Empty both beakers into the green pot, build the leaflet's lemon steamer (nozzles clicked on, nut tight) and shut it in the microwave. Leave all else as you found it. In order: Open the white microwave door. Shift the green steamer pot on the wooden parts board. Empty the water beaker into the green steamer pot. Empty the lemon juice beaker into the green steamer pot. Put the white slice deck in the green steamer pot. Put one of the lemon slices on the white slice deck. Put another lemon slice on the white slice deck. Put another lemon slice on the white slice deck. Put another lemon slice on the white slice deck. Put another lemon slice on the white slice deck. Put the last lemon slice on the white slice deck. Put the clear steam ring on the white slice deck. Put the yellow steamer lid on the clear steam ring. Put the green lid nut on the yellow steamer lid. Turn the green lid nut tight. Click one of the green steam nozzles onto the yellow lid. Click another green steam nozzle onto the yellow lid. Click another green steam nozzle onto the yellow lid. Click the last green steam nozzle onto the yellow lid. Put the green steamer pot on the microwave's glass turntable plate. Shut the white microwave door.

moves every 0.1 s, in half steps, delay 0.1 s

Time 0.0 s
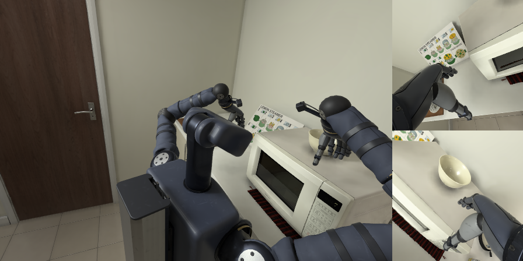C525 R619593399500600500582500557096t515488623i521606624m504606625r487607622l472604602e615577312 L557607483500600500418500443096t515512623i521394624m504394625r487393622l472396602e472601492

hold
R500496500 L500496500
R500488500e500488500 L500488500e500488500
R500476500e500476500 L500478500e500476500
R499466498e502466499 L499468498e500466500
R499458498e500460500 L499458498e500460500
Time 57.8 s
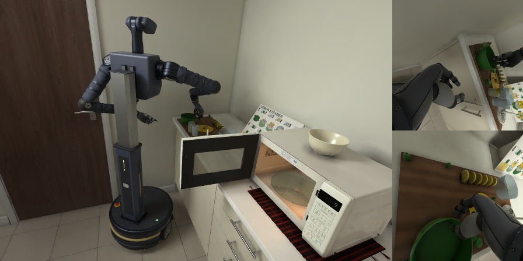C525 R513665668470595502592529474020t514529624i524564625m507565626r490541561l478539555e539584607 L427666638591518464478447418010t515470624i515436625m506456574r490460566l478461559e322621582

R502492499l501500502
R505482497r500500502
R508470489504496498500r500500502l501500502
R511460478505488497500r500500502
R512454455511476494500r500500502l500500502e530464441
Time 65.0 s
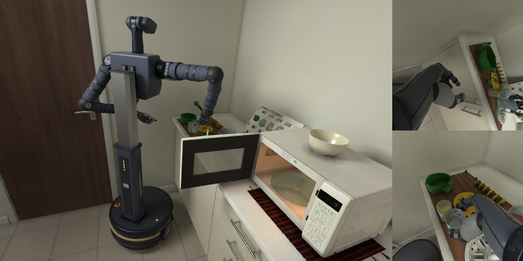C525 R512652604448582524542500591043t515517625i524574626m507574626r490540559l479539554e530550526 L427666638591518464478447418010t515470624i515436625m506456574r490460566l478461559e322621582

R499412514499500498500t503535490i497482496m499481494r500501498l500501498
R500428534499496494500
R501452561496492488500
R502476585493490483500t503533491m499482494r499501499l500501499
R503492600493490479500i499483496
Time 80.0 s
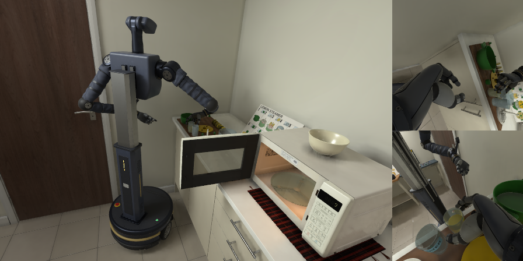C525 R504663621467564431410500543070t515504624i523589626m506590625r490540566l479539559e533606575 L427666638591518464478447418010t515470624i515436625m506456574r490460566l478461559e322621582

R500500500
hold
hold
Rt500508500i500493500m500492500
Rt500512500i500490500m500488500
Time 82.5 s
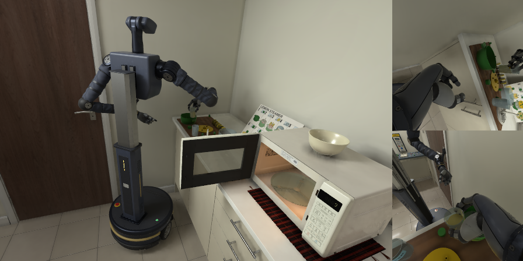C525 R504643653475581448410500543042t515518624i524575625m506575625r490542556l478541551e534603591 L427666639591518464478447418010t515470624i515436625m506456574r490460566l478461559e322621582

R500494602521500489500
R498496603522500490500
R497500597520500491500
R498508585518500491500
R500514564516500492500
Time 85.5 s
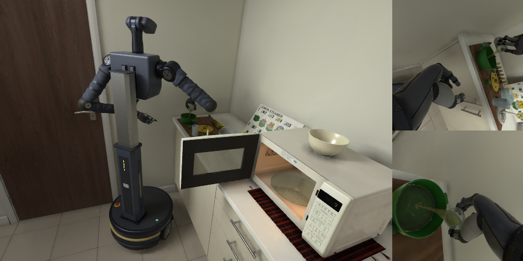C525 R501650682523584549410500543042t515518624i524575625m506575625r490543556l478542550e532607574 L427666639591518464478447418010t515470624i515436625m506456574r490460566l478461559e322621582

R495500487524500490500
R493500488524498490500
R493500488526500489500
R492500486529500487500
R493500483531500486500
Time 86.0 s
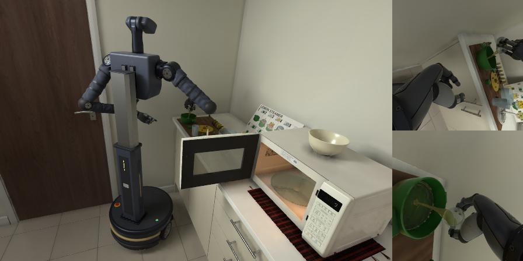C525 R500650680531569565410499543042t515518624i524575625m506575625r490543556l478542550e531608565 L427666639591518464478447418010t515470624i515436625m506456574r490460566l478461559e322621582

R493498483530500484500
R492498486530500484500
R493500488529500487500
R494502489522500490500
R496502493512500493500
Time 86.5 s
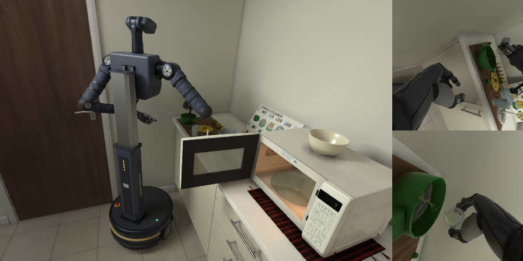C525 R498648676538544581410500543042t515518624i524575625m506575625r490543556l478542550e523612553 L427666638591518464478447418010t515470624i515436625m506456574r490460566l478461559e322621582

hold
R500500500502500499500
hold
hold
hold
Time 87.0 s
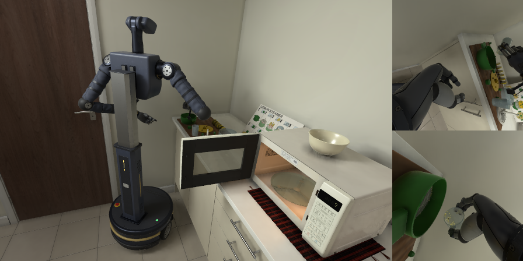C525 R498648676539540583409500542042t515518624i524575625m506575625r490543556l478542550e521613551 L427666639591518464478447418010t515470624i515436625m506456574r490460566l478461559e322621582

hold
R500500500498500501500
R502500504491500505500
R505500509482500509500
R508500519469500514500
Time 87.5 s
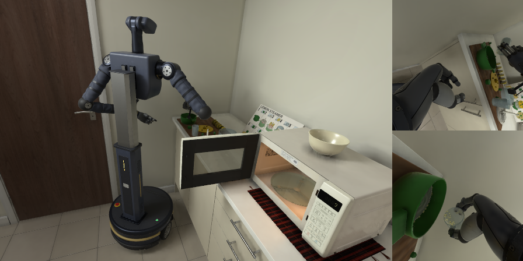C525 R498649676538545581410500543042t515518624i524575625m506575625r490543556l478542550e522612552 L427666638591518464478447418010t515470624i515436625m506456574r490460566l478461559e322621582

R510500524456500519500e547472568
R514500526447500524500e542472579
R514500526444500527500
R512498527444500527500
R511498528443500526500
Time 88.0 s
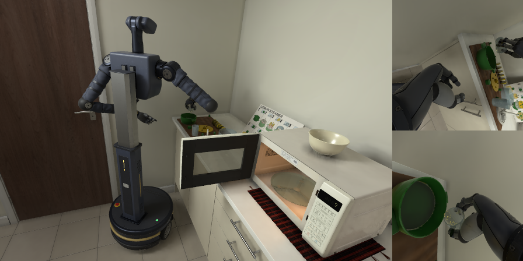C525 R502650682523585548410500543042t515518624i524575625m506575625r490543556l478542550e533606575 L427666639591518464478447418010t515470624i515436625m506456574r490460566l478461559e322621582

R511496528443500526500
R511494526444500527500
R510490524443500528500
R510486522443500526500
R508478511447500524500
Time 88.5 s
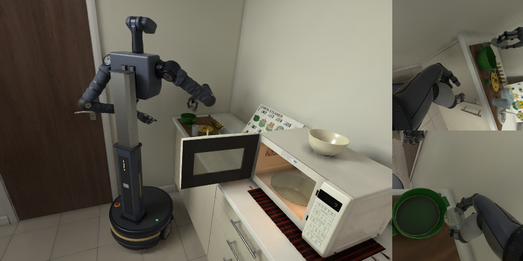C525 R503649687500600503410499543042t515518624i524575625m506575625r490543556l478542550e531605597 L427666638591518464478447418010t515470624i515436625m506456574r490460566l478461559e322621582

R506470499450500522500
R505458475461500516500
R503452451471500513500
R503454428478500510500
R502462415481500508500
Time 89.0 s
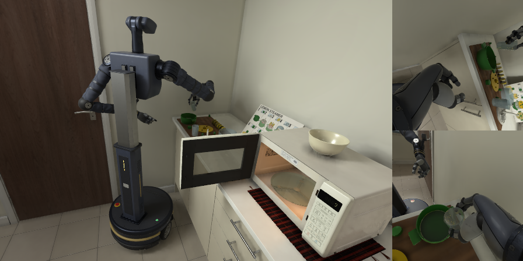C525 R504639679483593467410499543042t515518624i524575625m506575625r490543556l478542550e529600611 L427666639591518464478447418010t515470624i515436625m506456574r490460566l478461559e322621582

R500478407480500509500
R499494405479500511500
R499510405481500510500
R500522407480500509500
R500538411480500509500
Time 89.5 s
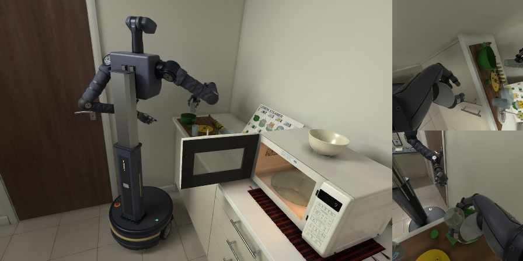C525 R504636654476584451410499543042t515518624i524575625m506575625r490543556l478542550e536600593 L427666639591518464478447418010t515470624i515436625m506456574r490460566l478461559e322621582

R501550418482500509500
R501558420484500508500
R500562423483500507500e502500453
R499562426483500507500e502500461
R500556432486500508500
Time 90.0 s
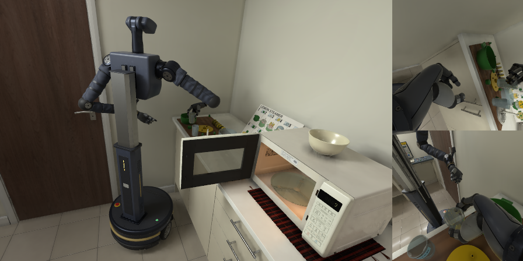C525 R503650631470573438410500543042t515518624i524575625m506575625r490543556l478542550e537600577 L427666638591518464478447418010t515470624i515436625m506456574r490460566l478461559e322621582

R500542448489500506500
R500526466492500502500
R500512484
hold
hold
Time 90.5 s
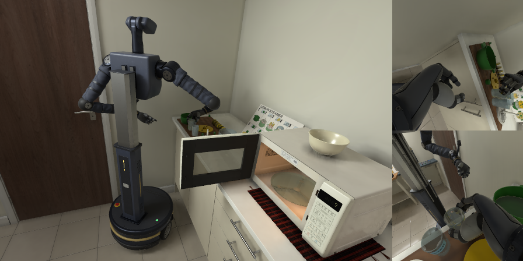C525 R503658620468567433410500543042t515518624i524575625m506575625r490543556l478542550e536601572 L427666638591518464478447418010t515470624i515436625m506456574r490460566l478461559e322621582

hold
R500504500
R498508501501500502500
R499514503
R501518502
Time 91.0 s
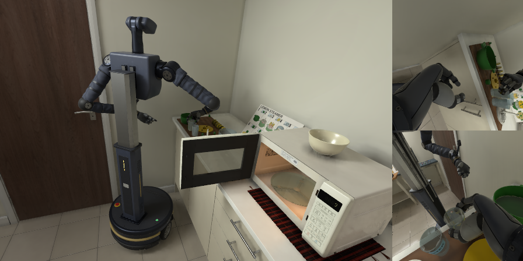C525 R503659621467567434410499543042t515518624i524575625m506575625r490543556l478542550e536602572 L427666638591518464478447418010t515470624i515436625m506456574r490460566l478461559e322621582

R500516500
R500514500
R500510500
R500506500
R500502500502500499500
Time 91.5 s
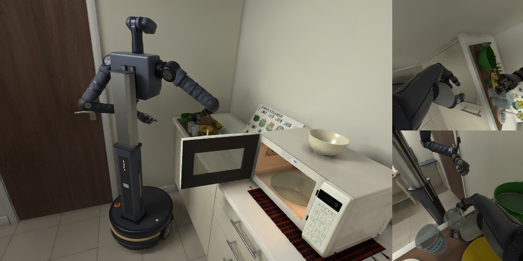C525 R503663621467567433410499543042t515518624i524575625m506575625r490543556l478542550e535604573 L427666638591518464478447418010t515470624i515436625m506456574r490460566l478461559e322621582

Ri498480495m500481495
hold
hold
Rt501519496i498490498m500490497
Rt500501500i499500500m499500500
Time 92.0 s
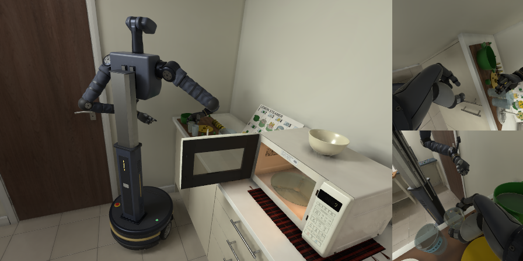C525 R503663621467568434410499543042t515518624i524575625m507575626r490543556l478542550e535604573 L427666638591518464478447418010t515470624i515436625m506456574r490460566l478461559e322621582

Rt500499500i500502500m499501500
Rt500498500i500503500m500503500
Rt500497500i500503500m500503500
Rt500492500i500507500m500508500r500499502l500499501
Rt500488500i500511500m500512500r501496503l501498505
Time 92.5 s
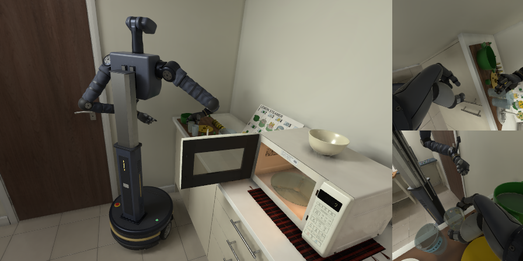C525 R503663621467568434410499543050t515514624i524579626m506579626r490543556l478542550e535604573 L427666638591518464478447418010t515470624i515436625m506456574r490460566l478461559e322621582

Rt500491500m500509500r500499505l500499504
Rr500499504l501498504
Rr500500506l501499504
R502498504r500499505l501499504
R505492509r500500504l500500503
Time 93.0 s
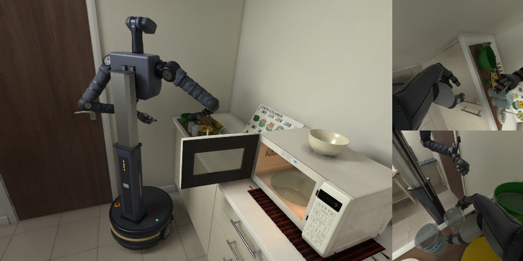C525 R503663621467568434410499543071t515504624i524589626m506589626r490540564l479539558e535604573 L427666638591518464478447418010t515470624i515436625m506456574r490460566l478461559e322621582

R508482519
R513470529t500501500r500500501l500500501
R516464534
R517462536
R514468531
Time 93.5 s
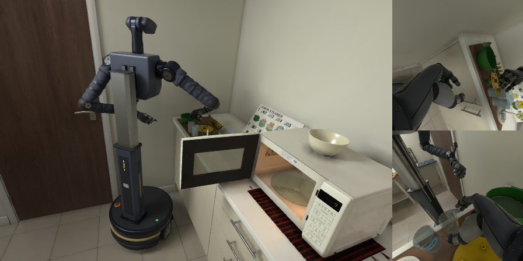C525 R507656628467568434410499543070t515504624i524589626m506589626r490540566l478539559e535603578 L427666639591518464478447418010t515470624i515436625m506456574r490460566l478461559e322621582

R510478522
R506488511
R503496505
hold
hold
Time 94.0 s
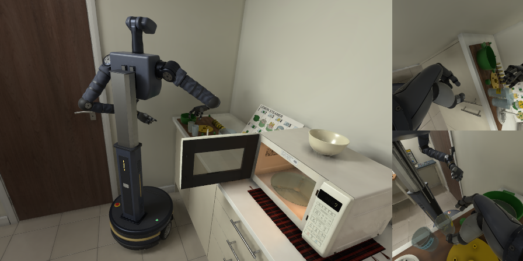C525 R509652632467568434410499543070t515504624i524589626m506589626r490540566l478539559e536602581 L427666638591518464478447418010t515470624i515436625m506456574r490460566l478461559e322621582

hold
hold
R506496486505506497500t500509500i500492500m500492500
R515492469511514492500t500513500i500489500m500488500
R527484445519524485500t500512500i500489500m500488500
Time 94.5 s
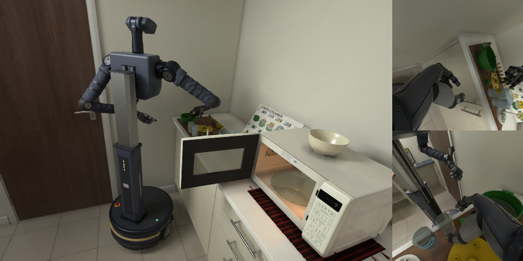C525 R509652630467570437411499546062t515508624i524585626m506585626r490540566l478539559e536602579 L427666639591518464478447418010t515470624i515436625m506456574r490460566l478461559e322621582

R536480427526530481500t500511500i500488500m500487500
R535480425528530480500t500509500i500488500m500489500
R529482435526528484500t500509500i500494500m500494500
R524484442524526485500t500502500i500495500m500496500e520300478
R527488440523528479500t500503500e505296509
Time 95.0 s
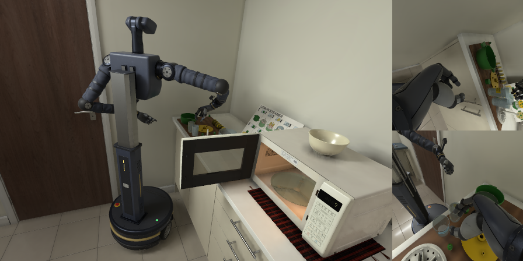C525 R517648613466587464426499567030t515524624i524570626m506569626r490540566l478539559e544571552 L427666638591518464478447418010t515470624i515436625m506456574r490460566l478461559e322621582

R536492431523534474500t500503499i500496499m500496499e483334502
R537494433519532476500t500502500i500499500m500500499e472398477
R530496441514524479500e470450452
R523500449513520482500m500501500e468480436
R522502452512520480500e462490429
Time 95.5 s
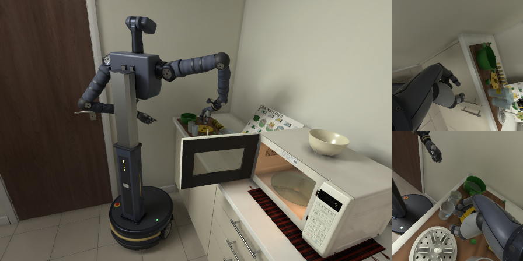C525 R526647598480597486445500584026t515526624i524567626m506567625r490540566l478539559e540534549 L427666638591518464478447418010t515470624i515436625m506456574r490460566l478461559e322621583

R522500448511524478500e450492415
R523498440512526476500e439496406
R518500449511522478500e445502423
R512502464506516486500e459504449
R507502483503508494500e477502474
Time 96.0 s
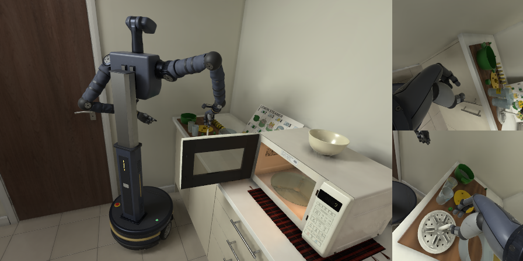C525 R533647584499600500466500594026t515526624i524567626m506567625r490540566l478539559e524533525 L427666638591518464478447418010t515470624i515436625m506456574r490460566l478461559e322621583

hold
R501500502
hold
R499500498
R499506498
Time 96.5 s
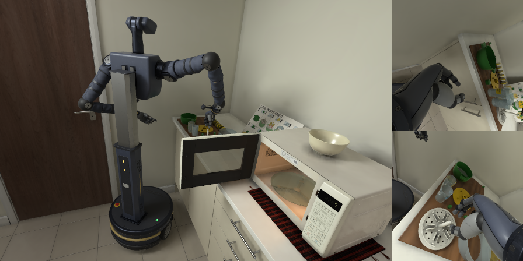C525 R533647583500600500466500594026t515526624i524567626m506567625r490540566l478539559e523533524 L427666639591518464478447418010t515470624i515436625m506456574r490460566l478461559e322621583

R500516500
R503528501e506528494
R503540501e511540494
R501544502e512544498
R500540500e507540496
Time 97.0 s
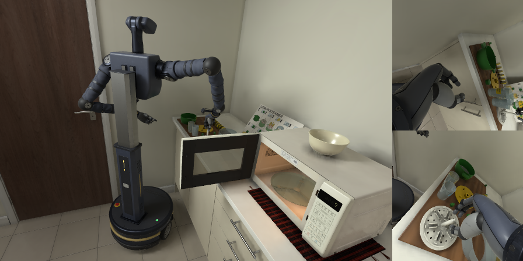C525 R533655583500600500466500594026t515526624i524567626m506567625r490540566l478539559e526541523 L427666639591518464478447418010t515470624i515436625m506456574r490460566l478461559e322621583

R500528500497500499500e502530495
R498514501
R500506500
hold
hold
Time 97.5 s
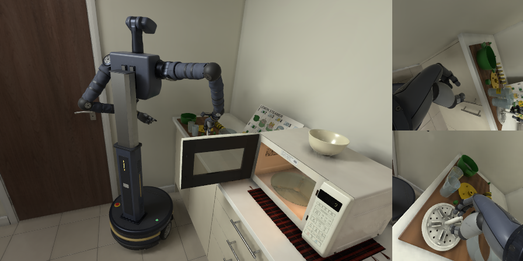C525 R533660583500600499466501594026t515526624i524567626m506567625r490540566l478539559e526546522 L427666638591518464478447418010t515470624i515436625m506456574r490460566l478461559e322621583

Rt500503500i500496500m500498500
Rt500505500i500494500m500496500
Rt500505500i500494500m500496500
Rt499505500i500494500m500495500
Rt499505500i500494500m500495500
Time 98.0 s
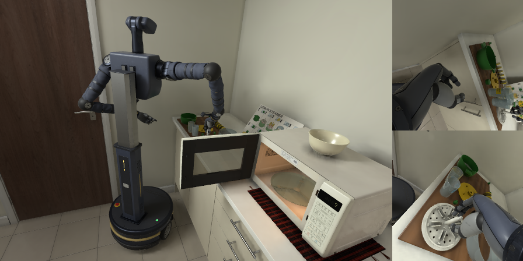C525 R533660583500600499466501594017t516531624i524561626m506563625r490540566l478539559e526546522 L427666638591518464478447418010t515470624i515436625m506456574r490460566l478461559e322621583

Rt500505500i500493500m500495500
Rt500505500i500493499m500495500
Rt500505500i500494499m500495500
Rt500500499i500498499m500495500
Rm500495500
